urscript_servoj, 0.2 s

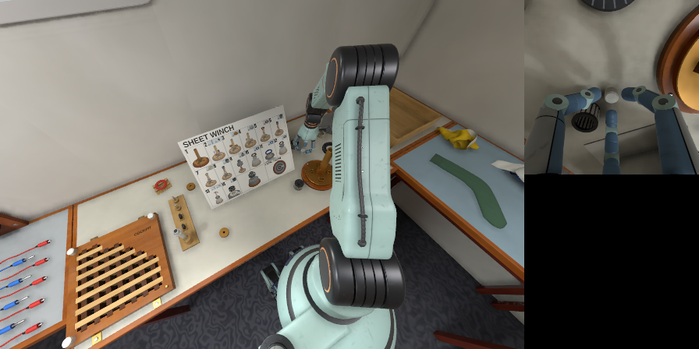R joints 32 43 89 7 42 -162, 457 -296 31, 0 1 -100, -58 81 0, 33, tips 0 -25 147, 21 12 146, -21 12 147. Torso joints 276. Base. Camera 34 176 693, 48 -27 -83, -48 -88 0
servoj([0.5559, 0.7442, 1.5564, 0.1214, 0.7273, -2.8357])
rq_move(196)
set_thumb([0.000, -0.025, 0.147])
set_index([0.021, 0.012, 0.146])
set_middle([-0.021, 0.012, 0.147])
set_torso([0.276])
set_base([0.000, 0.000, 0.0000])

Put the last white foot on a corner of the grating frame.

servoj([0.5542, 0.7670, 1.5564, 0.1248, 0.7025, -2.8379])
rq_move(208)
set_thumb([0.000, -0.020, 0.147])
set_index([0.017, 0.010, 0.146])
set_middle([-0.016, 0.009, 0.147])
